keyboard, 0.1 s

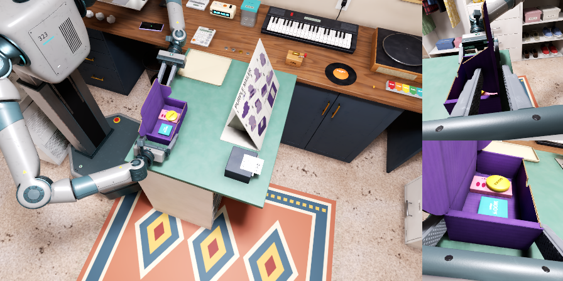R -213 1076 663, 25 39 89, 96 0 -27, 120. L -214 962 850, -27 29 -92, -96 -1 28, 35. Base. Camera 1101, 1 86 50, 100 -1 0

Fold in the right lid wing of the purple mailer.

R> x8 L> a4 s11 k1
